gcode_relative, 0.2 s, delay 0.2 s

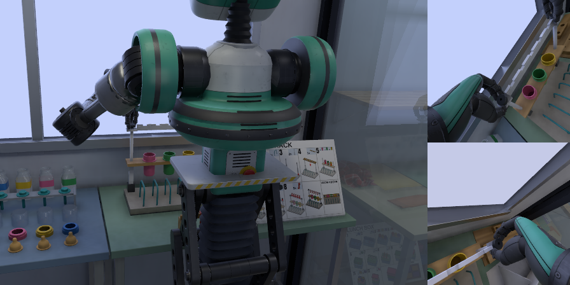R 570 -125 293, 0 -1 -100, 63 -78 1, 22, tips 15 29 124, 24 64 125, 6 67 126, -10 41 58, -21 41 52. L 570 176 291, 0 -1 -100, -89 46 0, 20, tips 15 -29 124, 23 -66 126, 6 -62 124, -10 -40 59, -21 -40 53. Base. Camera -945 391 724, 89 -33 -31, -32 -94 6

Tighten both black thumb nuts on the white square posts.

T1 G91 G1 X0.6 Y0.2 Z-1.0 A0.0 B0.1 C17.7 S26.0
T1 M100 (thumb) 0.6 -2.5 1.0
T1 M100 (index) -0.6 2.3 0.2
T1 M100 (middle) -0.2 2.7 1.1
T2 G91 G1 X-0.5 Y0.2 Z-0.8 A0.0 B0.1 C17.8 S23.2
T2 M100 (thumb) 0.3 3.2 0.1
T2 M100 (index) -0.5 -2.3 -0.2
T2 M100 (middle) 0.4 -1.6 0.0
